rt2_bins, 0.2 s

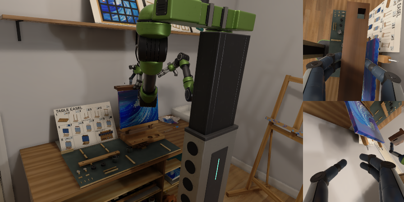R 654 -314 486, 41 70 -59, -69 66 30, 30, tips 0 -25 146, 12 23 146, -12 23 146. L 556 3 448, -3 35 -93, 100 1 -3, 46, tips 0 31 145, 12 -32 146, -12 -32 147. Base. Camera -619 762 773, 75 -59 -29, -61 -79 6

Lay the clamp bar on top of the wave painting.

0 128 128 128 128 128 128 194 128 128 128 128 128 128 128 128 128 152 101 150 128 133 127 192 128 128 128 128 128 128 128 128 128 128 128 128
